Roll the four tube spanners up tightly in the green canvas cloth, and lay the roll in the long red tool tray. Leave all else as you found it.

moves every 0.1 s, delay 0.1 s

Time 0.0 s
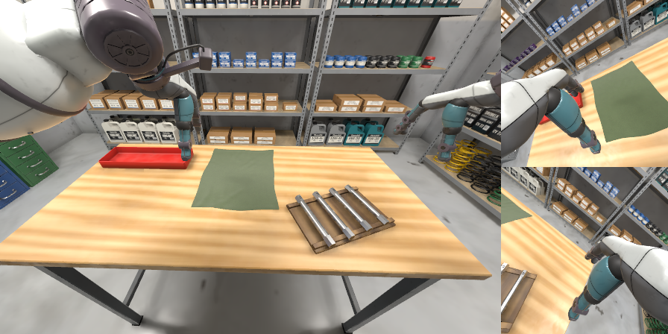C537 R619561359500600500490500599119t521486652i530630654m506630655e670511229 L461555351500600499511499401119t522514652i530370654m506370654e360533284 E494538

hold
B502503497
B506509491
B511517483
B515524475
B519529471
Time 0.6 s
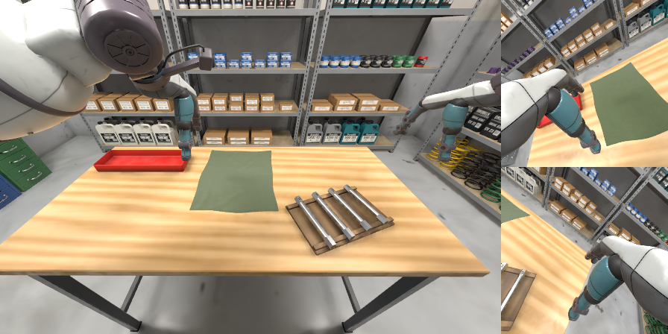C537 R619561359500600500490500599119t521486652i530630654m506630655e670511230 L461554351500600500511500401119t522514652i530370654m506370654e360533283 E494538

B520530469
B518528471
B515523476
B510516484
B505507493
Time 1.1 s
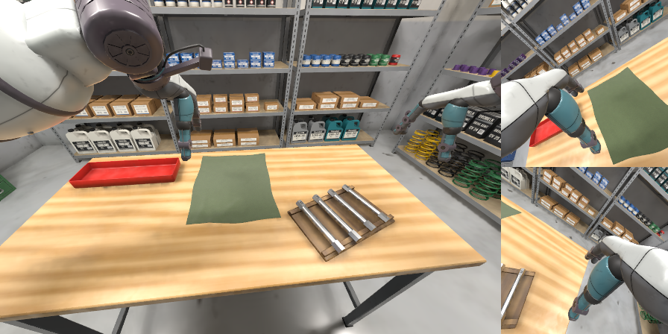C538 R619561359501600500490500599119t521486652i530630654m506630655e671511230 L461555351500600499511499401119t522514652i530370654m506370654e361533283 E494538

hold
hold
hold
hold
hold
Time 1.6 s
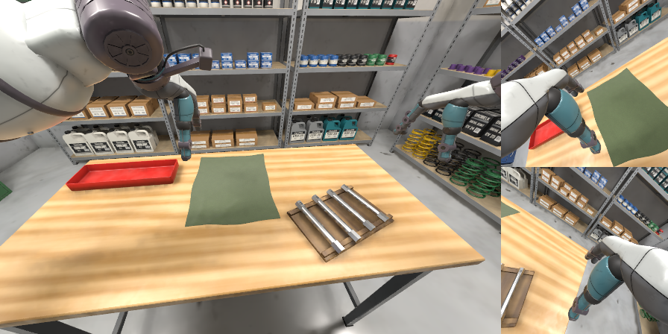C537 R619561359500600500490500599119t521486652i530630654m506630655e670511229 L461554351500600499511499401119t522514652i530370654m506370654e360533285 E494538

hold
hold
hold
E504503
E516511
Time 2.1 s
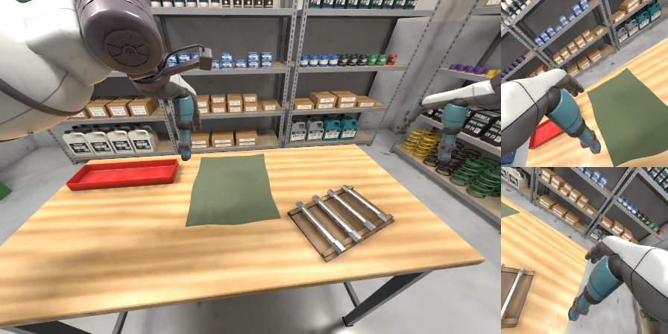C537 R619561359500600500490500599119t521486652i530630654m506630655e670511229 L461555351500600499511499401119t522514652i530370654m506370654e360533285 E494538

E526518
E526518
hold
hold
hold
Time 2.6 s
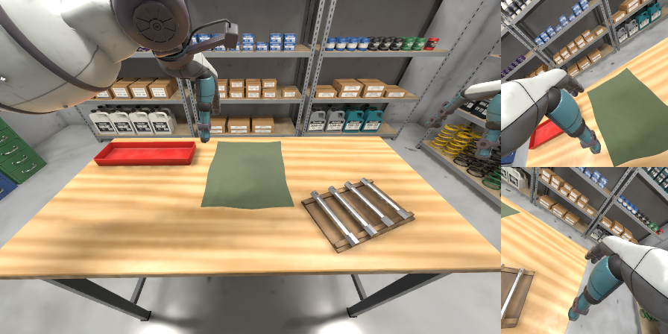C542 R631560347500600500500500600119t521486652i530630654m506630655e669510213 L474553355500600499501499400119t522514652i530370654m506370654e366532299 E500542

hold
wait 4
R499502499500499500500
R497504497499497500500
R495507495498496501500e502509500
R492510493497495501500e503515502
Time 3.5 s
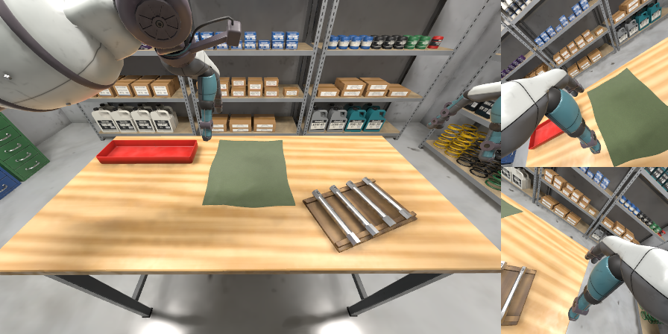C542 R632561346501600499498501600119t521486652i530630654m506630655e669510211 L475553355500600499500499400119t522514652i530370654m506370654e367532300 E500542

R490513491497492501500e504520500
R487514490496490501500e504520501
R483515489496489502500e504524503
R480516488496487502500e503525506
R476517488496484502500e503529508
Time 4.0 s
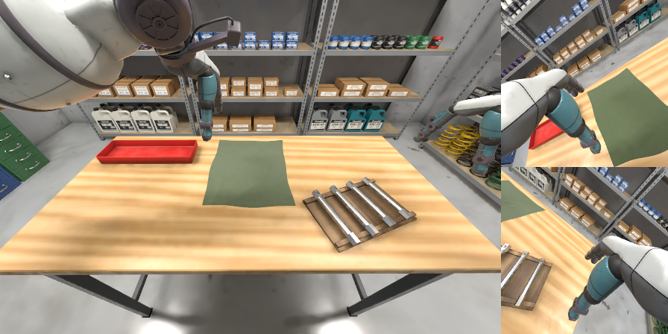C542 R624568340499600493481507598119t521486652i530630654m506630655e671520212 L475553355500600499500499400119t522514652i530370654m506370654e367532300 E500542

R472516488496482502500e502529512
R468515488496480503500e502531515
R465514487497478503500e500531518
R461512488498476503500e500532520
R459510487498474502500e498531524
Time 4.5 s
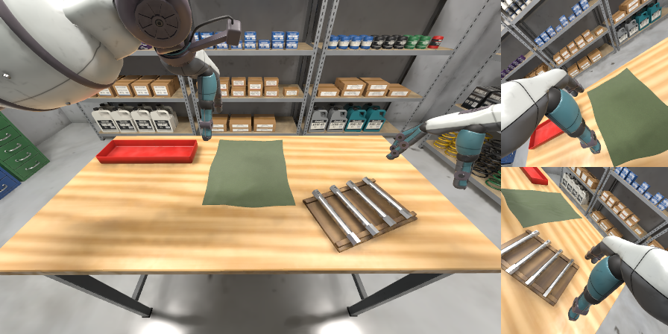C542 R608576333499599487447511584119t521486652i530630654m506630655e672534218 L475553355500600499500499400119t522514652i530370654m506370654e367531300 E500542

R458507488499473502500e496529528
R457506488500472503500e494526530
R456503487501471503500e493524530
R458500487502471503500e492520531
R460498487502472503500e491516532
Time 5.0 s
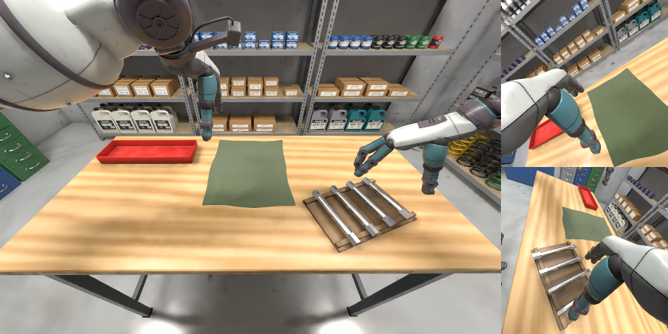C542 R586579327502599487412508548119t521486652i530630654m506630655e669549231 L475553355500600499500499400119t522514652i530370654m506370654e367532300 E500542

R462497487502472502500e491512532
R464496487503473502500e490510531
R467495487503475502500e490509529
R471495488503477502500e489506528
R475495489503478502500e489503527
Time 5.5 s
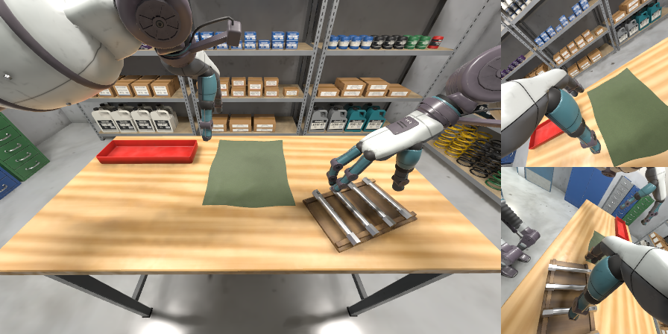C542 R567577320503600495400503501119t521486652i530630654m506630655e664555248 L475553355500600499500499400119t522514652i530370654m506370654e367532300 E500542

R478495490502481501500e491502523
R481495491502484501500e491499521
R485495493502486501500e493498517
R489497494501489501500e494500513
R493498496501493501500e496500508
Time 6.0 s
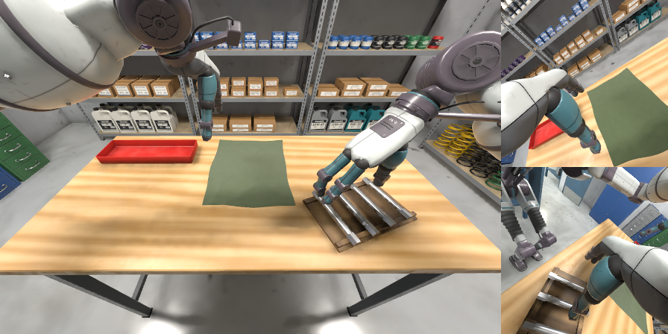C542 R557574315502600500405502470119t521486652i530630654m506630655e660555259 L475553355500600499500499400119t522514652i530370654m506370654e367531300 E500542

R496499498500496500500e498500505
hold
R500500500500500500500
hold
hold
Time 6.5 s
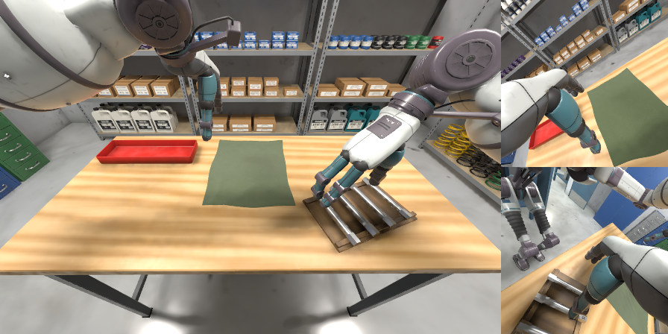C542 R555574315502600501406502465119t521486652i530630654m506630655e659555262 L475553355500600499500499400119t522514652i530370654m506370654e367531300 E500542

R500501500t500501501i500499501m500498500 L498501499500502500500t500499500i500501500m500502500
R500502500t500505501i500495501m500495500 L495503498500505500500t500495501i500505501m500505500
R499504500t500508501i500492501m500492500 L491504497500507500500t500492501i500508501m500508500
R499504500t500511501i500491500m500490500 L489505496500509500500t500490501i500510501m500510500
R500504500t500512501i500495499m500489500 L488506494500511500500t500490500i500510500m500511500
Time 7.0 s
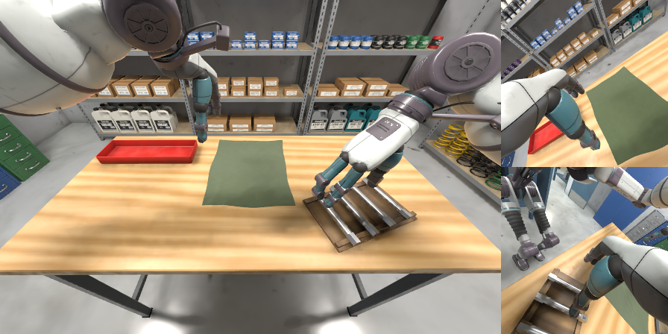C542 R555575315502600501406502465113t521490653i530621656m506626654e659555261 L473554354500600499494499400113t522509653i530376655m506375654e364533297 E500542

R500505500i500497498m500489500 L486507494500512500500t500489500i500510500m500511500
R500506500i500496499m500489500 L485507494500513499500t499489500i500510500m500511500
R500506500t500501498i500493499m500489500 L485507494500513499500t499489500i500510500m500511500
R500506500t500504499i500491500m500489500 L485508494500513500500t500489500i500511500m500511500
R500507499t500508500i500490500m500489500 L486508494500514500500t500489500i500511500m500511500
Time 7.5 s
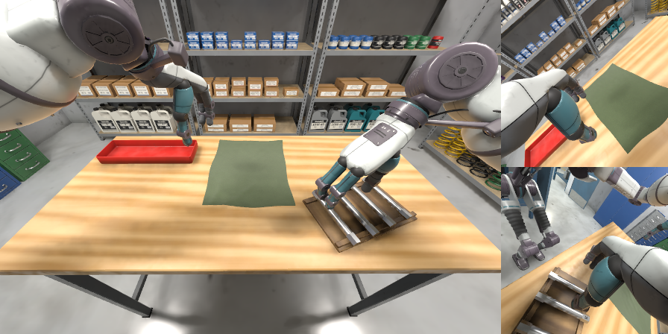C542 R555578315502600501406502465085t522503654i530611655m506607654e659556261 L465558351500600500470500405076t521491653i530394655m506394654e354537287 E500542

R500507499t500510500i500489500m500489500 L486508494500514500500t500498500i500501500m500501500
R500507500t500511500i500489500m500489500 L485507494500513499500t501488499i500507499m500504499e483503476
R500507500t500510500i500489500m500489500 L485507494499513499500t500501500i500503500m500502500
R500507500t500510500i500489500m500490500 L485508494499513500500t500498500m500505500
R500507500t500510500i500489500m500495500 L486508494500513500500t500495500i500504500m500502500
